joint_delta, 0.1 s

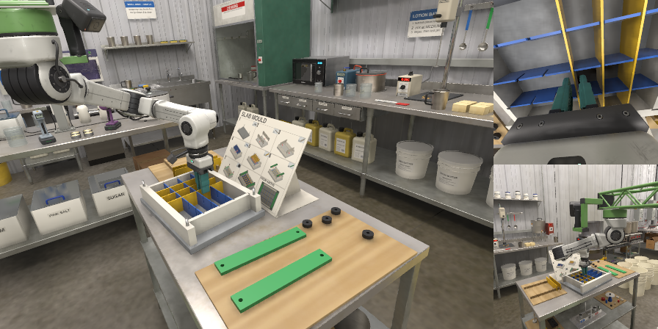R joints -52 71 105 112 -67 -84 -70, 692 -54 75, 0 0 -100, -12 99 0, 18. Torso joints 526. Base. Camera 385 -888 526, 46 79 -39, 85 -53 -7

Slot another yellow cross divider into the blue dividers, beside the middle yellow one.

R474525478499468491544503 B500500500
